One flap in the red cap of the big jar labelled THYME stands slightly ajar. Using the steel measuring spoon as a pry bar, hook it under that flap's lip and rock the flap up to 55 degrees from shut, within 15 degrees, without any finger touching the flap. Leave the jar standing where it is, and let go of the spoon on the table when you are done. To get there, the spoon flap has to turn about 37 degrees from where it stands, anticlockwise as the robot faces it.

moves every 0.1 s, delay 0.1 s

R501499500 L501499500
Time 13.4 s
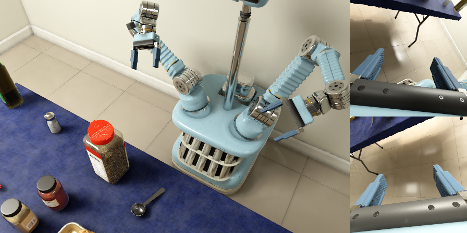C549 R470695477493559419413536534094e457717578 L577697405414549486464462585094e639684490

R501496500 L501496500
R500491500e500492500 L500491500e500492500
R500483501e500484501 L500483501e500483500
R501476501e500478500 L500477501e500478500
R501471500e501475498 L501471500e499478499
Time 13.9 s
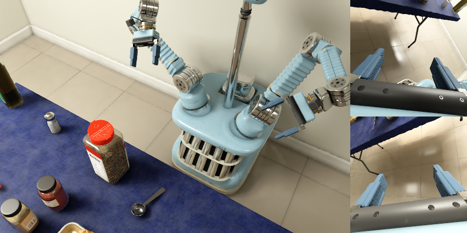C549 R470690477493559419413536534094e458714578 L577693405414549486465462585094e639681490

R501473500e501476498 L501473500e499479499
R500477500e500479500 L501477500e500479500
R500479500e500480501 L500479500e501479500
R500478500e500479500 L500478500e500479500
R501478501e500480500 L501479501e500479501
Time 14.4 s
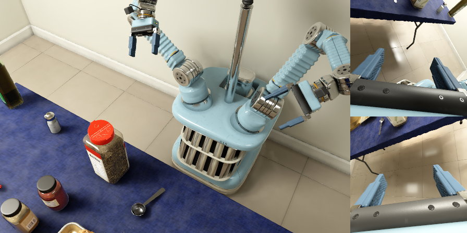C549 R470678477493559419413536534094e458702577 L577680405414549486464462585094e639670490

R501478501e500479500 L501478501e500479501
R501479500e500479501 L501478500e500479500
R500480500e499480501 L500480500e500479500
R500486500e498485502 L500486500e501481501
hold
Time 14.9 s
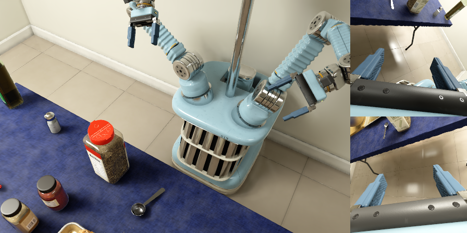C549 R470668477493559419413536534094e458691578 L577670405414549486464462585094e639659490

hold
R501498501
hold
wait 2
R500497499
R500493498500501501500
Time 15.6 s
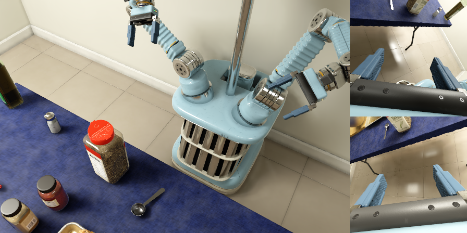C549 R470667477493559419413536534094e457689578 L577669405414549486464462585094e639656490

R501488497499503503500
R502482495499505504500
R503477493499506505500e516478496
R504472490499506506500e520473494
R506469486498507507500e522471491
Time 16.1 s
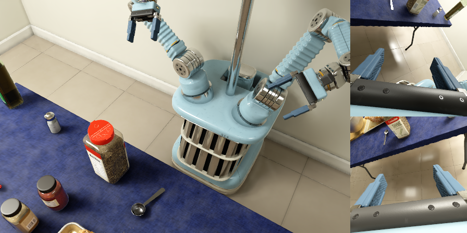C549 R470661475485557419413532539094e462683576 L577669405414549486464462585094e639656490

R509466481498508508500e525468486
R512465477498508509500e528466481
R515464472498507510500e531465476
R517465466498507510500e532466470
R521468458498507510500e534467463
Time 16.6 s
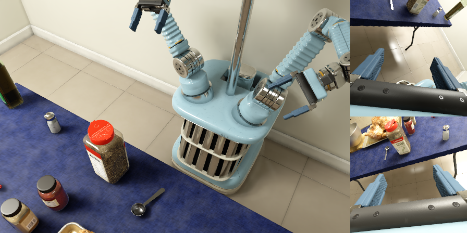C549 R475644465467552421415521549094e475666568 L577669405414549486464462585094e639656490

R523473451499506510500e534469456
R524479445500505509500e533473451
R524486439500504508500
R523495434500504508500
R521504431501503507500
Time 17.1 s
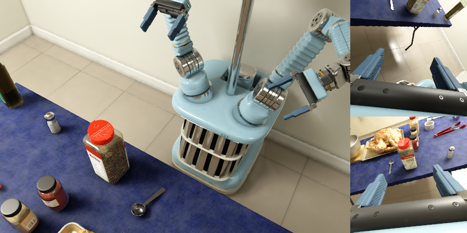C549 R487632438451545425419507558094e493651544 L577669405414549486464462585094e639656490

R519513428501502505500e522498435
R515522428502501503500e516505434
R508531428502501501500e512511434
R505538431502501500500e510515437
R500544436503502499500e507520441
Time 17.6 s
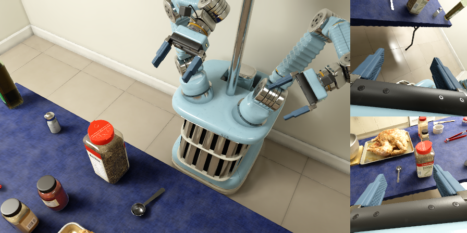C549 R496641401445544429421499561094e504650510 L577670405414549486464462585094e639656490

R496548441503502498500e504524444
R493551447503502498500e500528450
R490552453503502497500e498530455
R488551460502502496500e497529461
R488548467502502496500e496528467
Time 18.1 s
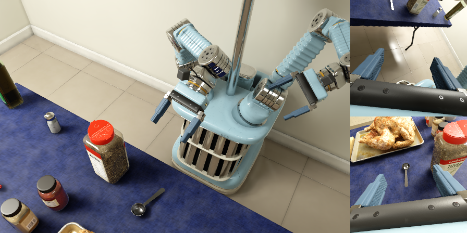C549 R494667371444551435423498564094e507664482 L577670405414549486464462585094e639656491

R488545473502502496500e495526471
R488539479502502497500e496523476
R490532484502502497500e497520481
R492524489501502498500e498516486
R494516494
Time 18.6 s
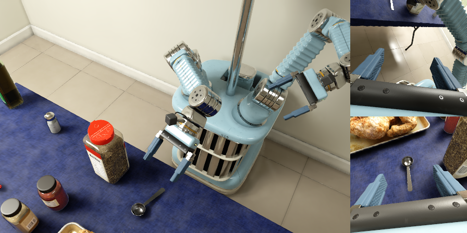C549 R488690357445558440426499567094e505676468 L577670405414549486464462585094e639656491

R497508498500501499500
hold
hold
hold
hold
hold
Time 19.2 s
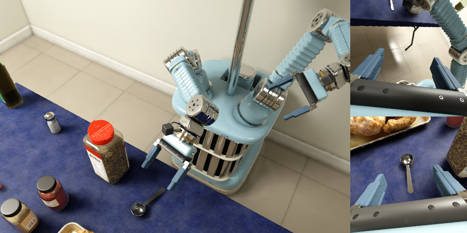C549 R487695355445559441427500568094e505679466 L577669405414549486465462585094e639656491

R499497502
R499496502
hold
R500498502
hold
hold
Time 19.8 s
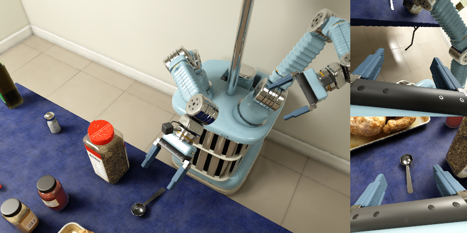C549 R487694355445559441427500568094e504679466 L577670405414549486465462585094e639656491

R499502499500500501460
R497506497499500502460
R495513493497500503460
R492518490496501504460
R492523488496501504472
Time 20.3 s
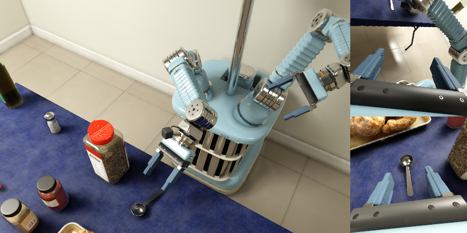C549 R485699353443556440427500569057e504680466 L577669405414549486464462585094e639656491

R492524488495501504500
R493521490496500504500
R494515492497500503500
R495509495
R497505498
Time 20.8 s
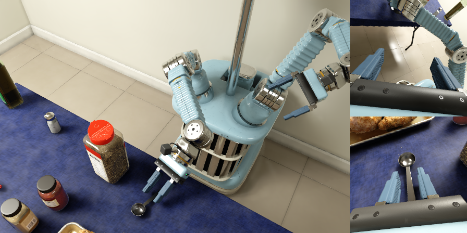C549 R482710347439548437428499570036e503684463 L577669405414549486464462585094e639656491

R498502500
hold
hold
R500498501500500500464
hold
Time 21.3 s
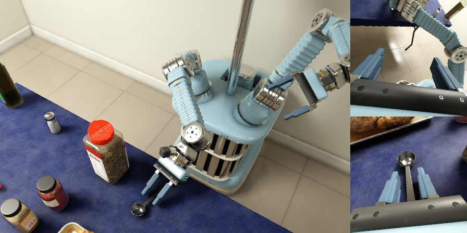C549 R481711346439548437428500570036e503685462 L577669405414549486465462585094e639656491

hold
hold
hold
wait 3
R500492502
R500485502
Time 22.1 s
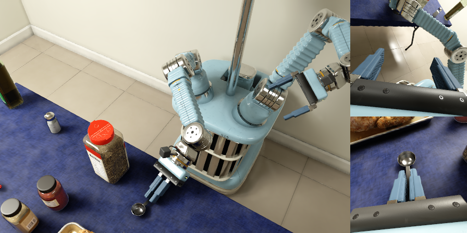C549 R481711346439548437428499570010e503685462 L577670405414549486465462585094e639656491

R500473504
R500463508
R501457520501499501500
R502456531503498501500
R502457539504498501500e487469530
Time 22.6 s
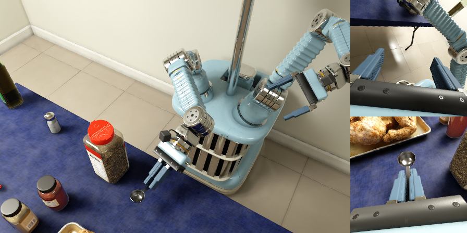C549 R481695351439548437427498569010e504680465 L577670405414549486465462585094e639656491

R502459541504498501500e488471532
R502460541504498501500
R502460541504498500500
R499460543505497500500
R493463543505497501500
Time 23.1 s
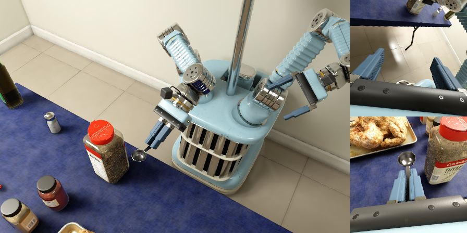C549 R482674372441552438425493565010e498665482 L577669405414549486465462585094e639656491

R484467544505497501500
R476471543505497501500
R469476541506497501500
R462481537506497501500
R455487529505497501500
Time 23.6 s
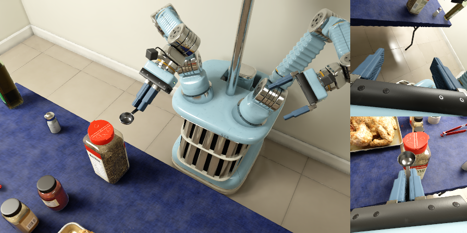C549 R471660393443556440421485560010e492656501 L577669405414549486465462585094e639656490

R449490520505497501500
R446495508505497501500
R448500498505498502500
R461504491504498502500
R477506488503498501500
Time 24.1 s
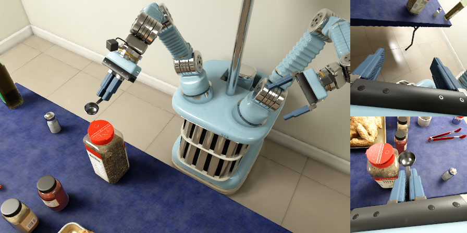C549 R445658398445561442419478554010e485658504 L577669405414549486464462585094e639656490

R494505488502499501500
R504503491
R506500496500500501500
hold
hold
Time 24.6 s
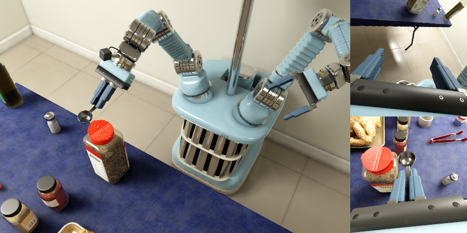C549 R443660393445561443418475552010e484661497 L577669405414549486465462585094e639656491

hold
R502499500500499499500
R503500499
R505500498
R506499497
R505498497
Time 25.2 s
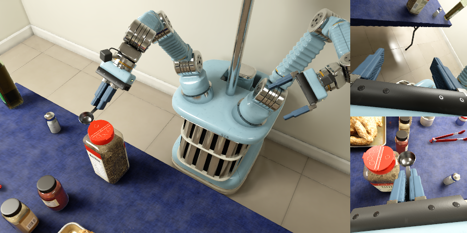C549 R444661393447562443417476551010e484661497 L577669405414549486464462585094e639656491

R503497498500500499500
R503495499499500498500
R503495499498500498500
R502495499496500497500
R501495500494500495500
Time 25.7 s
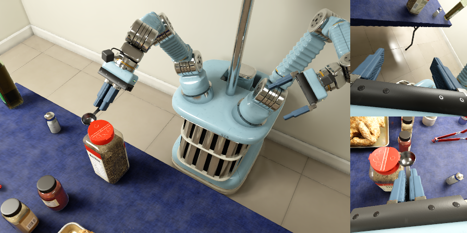C549 R446660391448563442417478551010e485662494 L577669405414549486464462585094e639656491

R501496500493500492500
R502497500492500491500
R501497499492500492500
R502497500492500492500
R502498500493500493500
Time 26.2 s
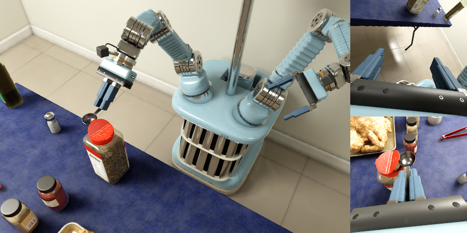C549 R447659390455561435415495553010e483661498 L577669405414549486465462585094e639656491

R502498500495500495500
R500498500497500497500
R500499500498500498500
hold
hold
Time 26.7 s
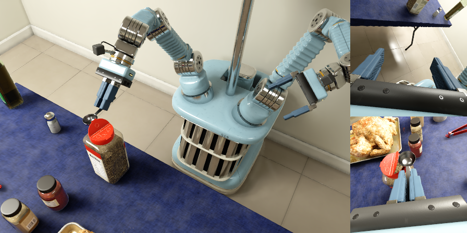C549 R448659389461559430416507553010e481661501 L577669405414549486465462585094e639656491

R497496505
R495494509
R500490514499501501500
R511487517499502502500
R530486516499503502500
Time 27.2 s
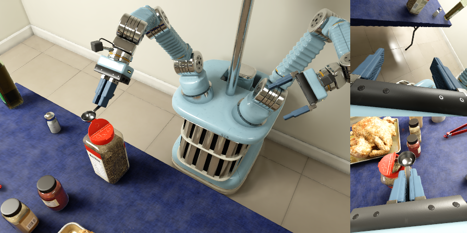C549 R447657392460559430416507553010e481660504 L577669405414549486465462585094e639656491

R544489511499504502500e513491512
R550497500499504503500
R547507489499504503500
R542516478499504502500
R536522471499504502500
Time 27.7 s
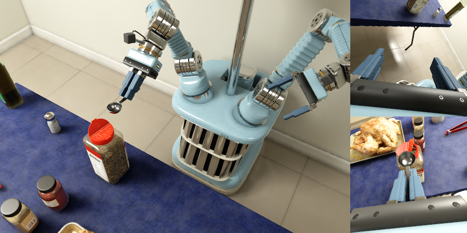C549 R467655395453555431419504559010e488656507 L577669405414549486464462585094e639656490

R528527466499504503500
R522530464499503503500
R514533463498503502500
R507534464498503502500
R502535463499502502500
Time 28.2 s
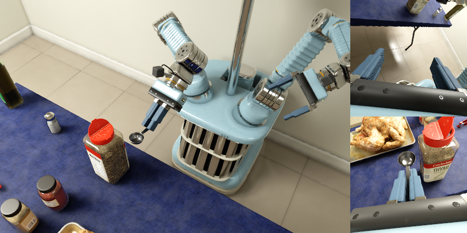C549 R481670377446552434423502564010e495660491 L577670405414549486464462585094e639656490

R500535463499502502500
R499536463499502502500
R499536463499502502500
R498535463499503502500
R499535466
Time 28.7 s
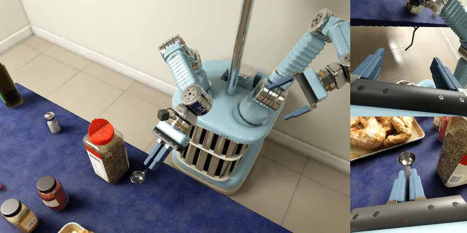C549 R481689357441550436426500567010e500673472 L577670405414549486464462585094e639656491

R500535476498501501500
R499533488
R498526497 L500498502
R499519500
R500510502
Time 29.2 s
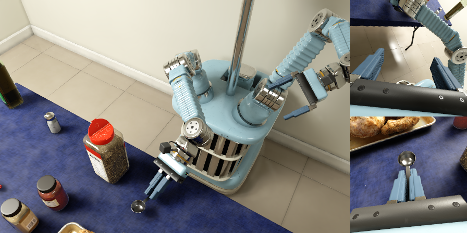C549 R481707346439548437428500569010e504684462 L577669405414549486464462585094e639656491

R500506502e496503498
hold
hold
hold
R500498501500501500520
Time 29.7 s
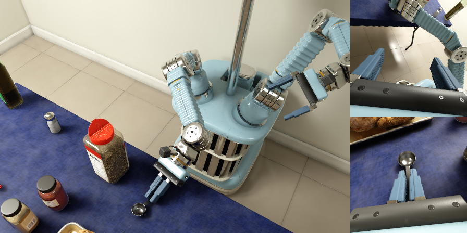C549 R481711346439548437428500569010e502685462 L577670405414549486464462585094e639656491

hold
R500498501500500500500
hold
R500497502500500500530
R501494503
